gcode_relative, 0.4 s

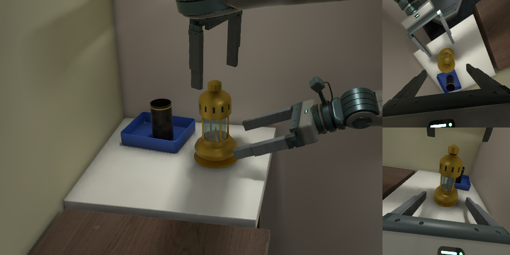R 529 -178 56, 93 10 -35, 10 -99 -1, 128. L 592 -169 215, 6 -5 -100, 27 96 -3, 128. Base. Camera 239 948 675, 31 -84 -45, -94 -33 -4

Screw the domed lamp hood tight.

T1 G91 G1 X-34.4 Y-3.7 Z13.0
T2 G91 G1 X-18.4 Y15.7 Z26.7 A-3.7 B-4.6 C0.2 S128.0
